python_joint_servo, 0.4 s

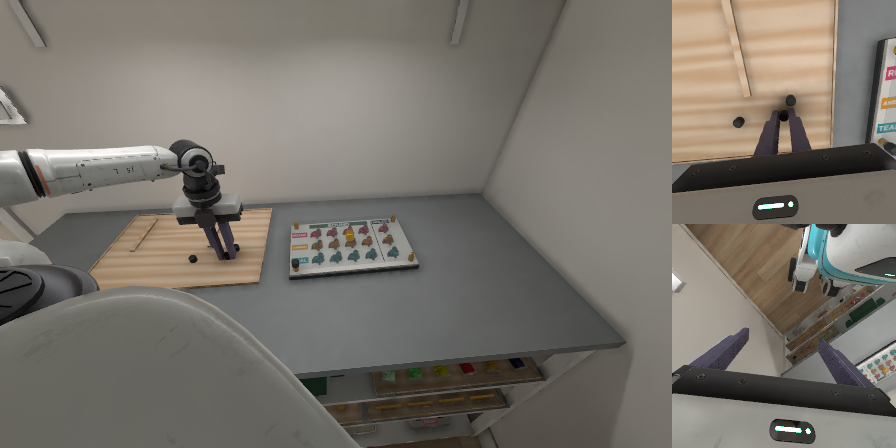R joints -8 136 51 107 -34 102 -130, 292 -231 383, 0 0 -100, 0 100 0, 128. L joints 77 106 -90 105 -90 77 48, 275 573 21, 0 0 -100, 77 -64 -1, 17. Torso joints 327. Base. Head 43 39. Camera 133 58 487, 57 53 -63, 68 -73 0
right.servo_j([-0.142, 2.378, 0.893, 1.872, -0.585, 1.785, -2.278])
right.gripper.move(0.128)
left.servo_j([1.351, 1.855, -1.575, 1.829, -1.569, 1.352, 0.845])
left.gripper.move(0.017)
torso.move(0.327)
base.move(0.000, 0.000, 0.000)
head.move(0.750, 0.681)

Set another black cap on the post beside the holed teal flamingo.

left.servo_j([1.355, 1.860, -1.559, 1.832, -1.565, 1.371, 0.845])
left.gripper.move(0.000)
